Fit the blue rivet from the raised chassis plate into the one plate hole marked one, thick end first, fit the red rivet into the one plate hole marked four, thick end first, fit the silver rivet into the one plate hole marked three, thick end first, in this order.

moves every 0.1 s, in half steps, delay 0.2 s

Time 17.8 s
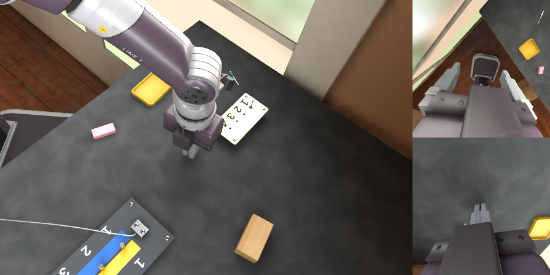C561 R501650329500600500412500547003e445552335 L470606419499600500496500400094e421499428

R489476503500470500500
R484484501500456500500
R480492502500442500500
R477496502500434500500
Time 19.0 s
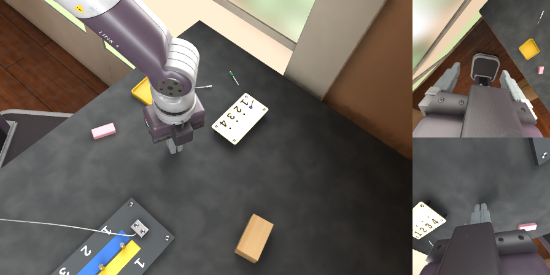C561 R492648330500600500410500456003e442543336 L470606419499600500496500400094e421499428

R497506500
R499504501
hold
hold
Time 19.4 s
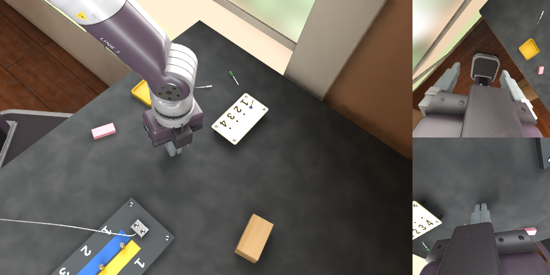C561 R492650329500600500412500453003e442544335 L470606419499600500496500400094e421499428

R497500500500500500510
R497500500500500500508
R500498503
R499498501
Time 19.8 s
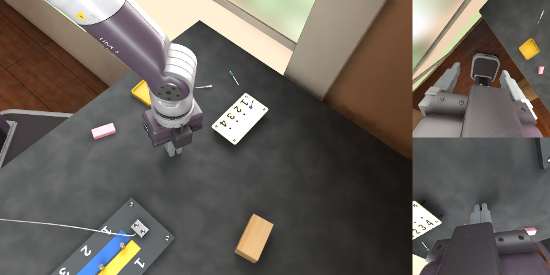C561 R492650329500600500412500453012e442544335 L470606419499600500496500400094e421499428

hold
hold
hold
hold
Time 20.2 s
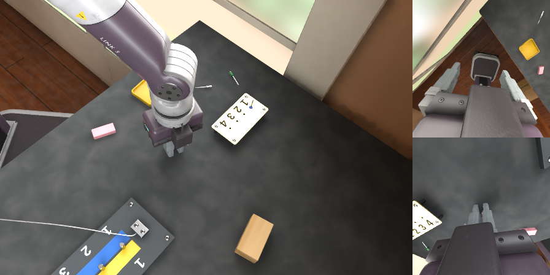C561 R492650329500600500412500453011e442544335 L470606419499600500496500400094e421499428

R497496500500498500500
R499488501499490501500
R497480503494480503500
R496478504491468505500
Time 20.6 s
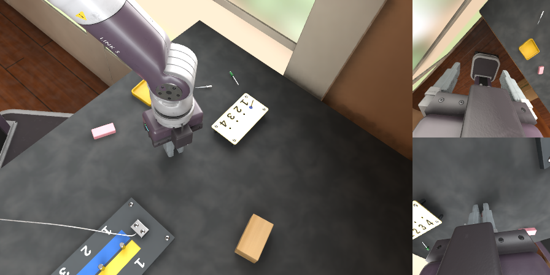C561 R492650329500600499412499452011e442543336 L470606419499600500496500400094e421499428

R496480504488456508500
R496484504484442512500
R497488506481434515503
R496490507483430517500
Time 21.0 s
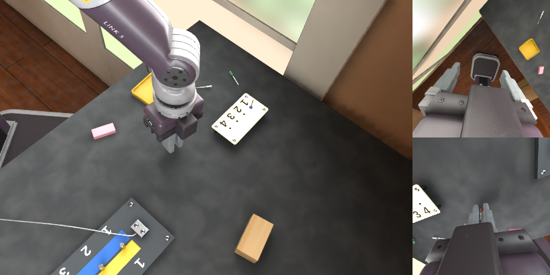C561 R491645330496600491430491429011e442542340 L470606419499600500496500400094e421499428

R494490506481428518506
R494490506481428518500
R494492506483428519505
R494492506481430521500
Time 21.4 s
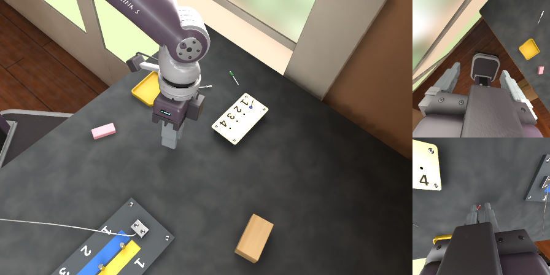C561 R491643331492596474480473406018e443542346 L470606419499600500496500400094e421499428

R494494506480430522505
R494494506481430524500
R494492506481430524505
R496492504481432524500
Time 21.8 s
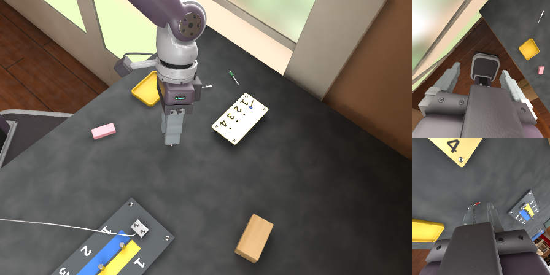C561 R490642333496590457537461415028e442542353 L470606419499600500496500400094e421499428

R496492504480432525505
R494494506478432526500
R494494506478432526500
R496492504475432526500
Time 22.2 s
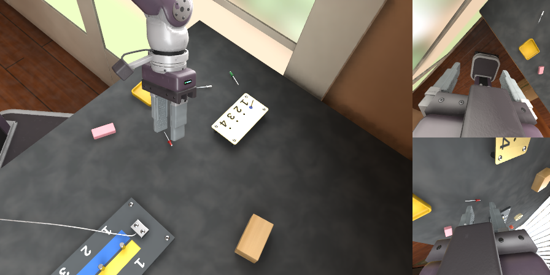C561 R490641334505583444581464454038e440541359 L470606419499600500496500400094e421499428

R496494504475434526500
R494496506477440525500
R496498504477444522500
R496502504480452519500
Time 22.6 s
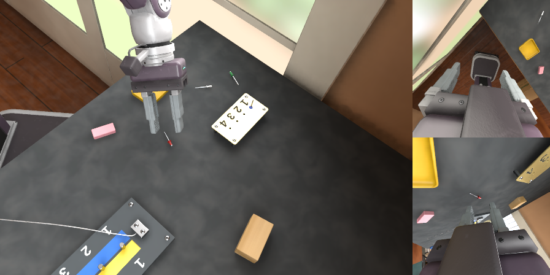C561 R489640335520575436598480507038e438540363 L470606419499600500496500400094e421499428

R496504501484462515500
R499506501488474511500
R496508501491484505500
R497506500496492501500
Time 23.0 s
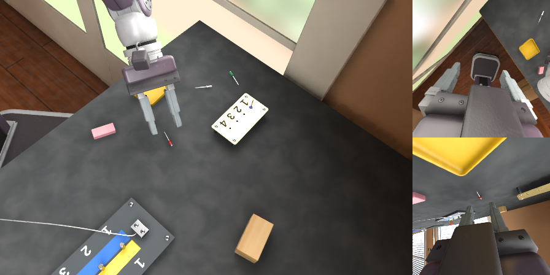C561 R489641336532569435591497542038e437541364 L470606419499600500496500400094e421499428

hold
hold
hold
hold
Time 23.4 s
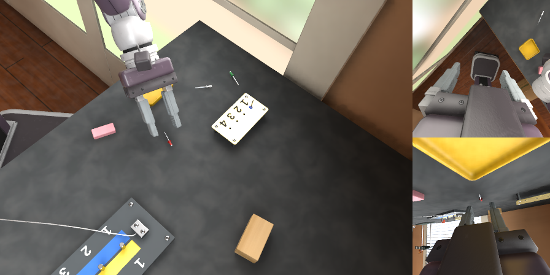C561 R488642336534568435589500546038e437542365 L470606419499600500496500400094e421499428

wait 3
R499498499
hold
hold
R499506501500500500473
R500514500500502500500
R499516499
R497516500500502500500
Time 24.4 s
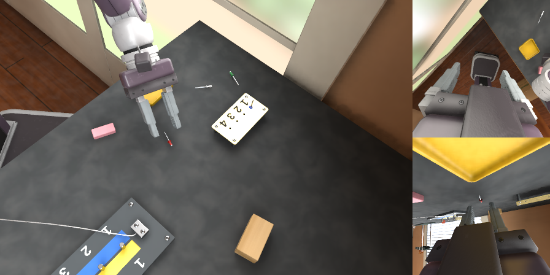C561 R489644336534568435589500546011e437544365 L470606419499600500496500400094e421499428

R499512501
R497508500
R499506499
R499506499500500500503
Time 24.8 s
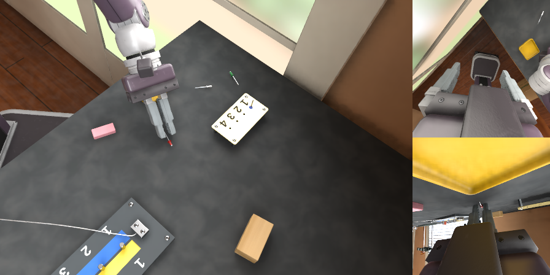C561 R489647336533568434589500545011e438546365 L470606419499600500496500400094e421499428

hold
R499502501500500500496
hold
hold
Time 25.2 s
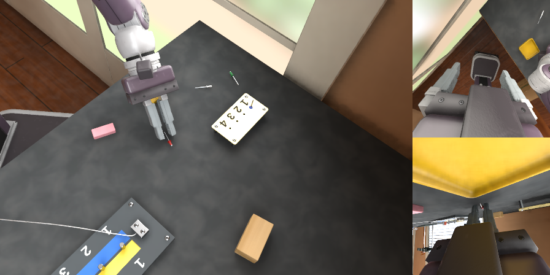C561 R489647336533568434589500545008e438547365 L470606419499600500496500400094e421499428

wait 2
R496500498
R497500500501500501503
R499500499501500501503
R499500499501500499497
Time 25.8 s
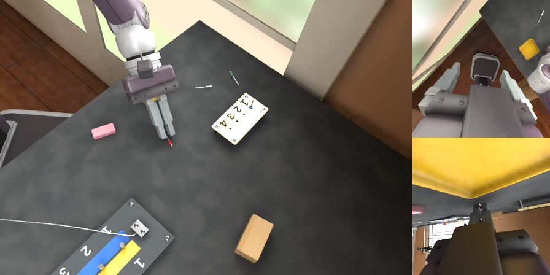C561 R489647336532568434590500545009e438547365 L470606419499600500496500400094e421499428

hold
hold
hold
R497500500500500500495
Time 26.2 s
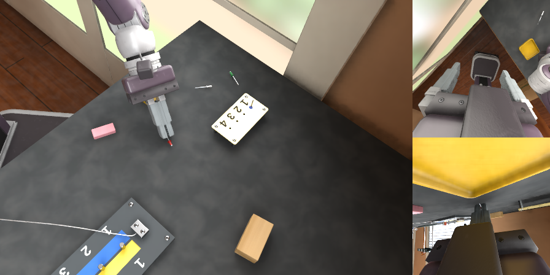C561 R489647336533568434590500545003e438547365 L470606419499600500496500400094e421499428

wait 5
R499500499
hold
hold
R500486500503502497500
R503472500506508492500
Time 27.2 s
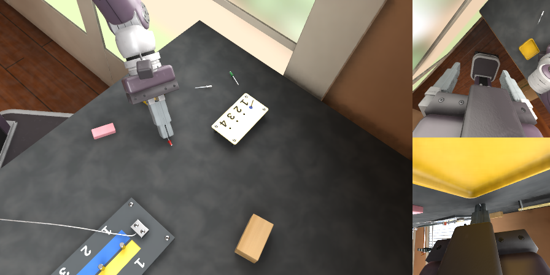C561 R489647336533568434590500545001e438547365 L470606419499600500496500400094e421499428

R508466500512518480500
R513468502516526471500
R518472505522534462500
R523478503526540458500
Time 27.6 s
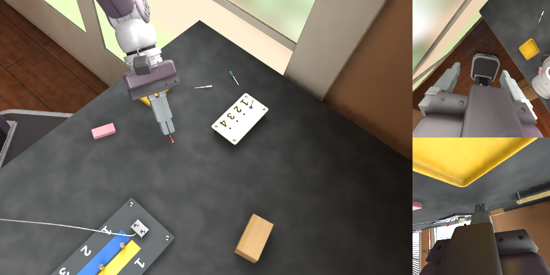C561 R490642336534569436593487535001e437542364 L470606419499600500496500400094e421499428

R525482503528542454500
R524484505529544453500
R524488505531544454500
R524488505532544453500
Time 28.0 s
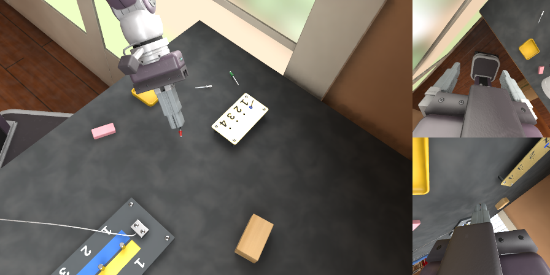C561 R496638337538569438588452500001e436540363 L470606419499600500496500400094e421499428

R524488505534544454500
R524490505534544454500
R525492506534544454500
R525492506535544456500
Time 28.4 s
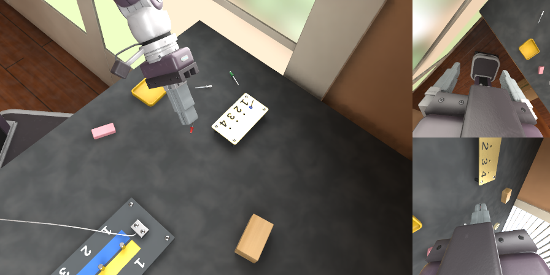C561 R502635338542570442559430459001e435541361 L470606419499600500496500400094e421499428

R524490505536544457500
R524490505536544457500
R524492505536544457500
R524494505536544457500
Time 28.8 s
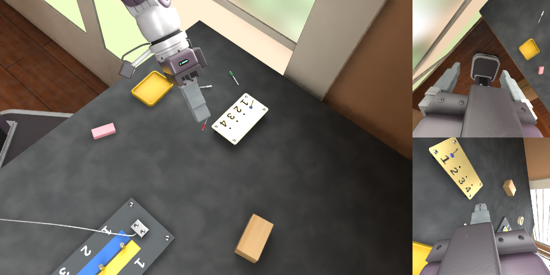C561 R508634339546569445514433427001e434543360 L470606419499600500496500400094e421499428

R524494505538542458500
R523496503538542458500
R523496503536540460500
R521500505533534465500
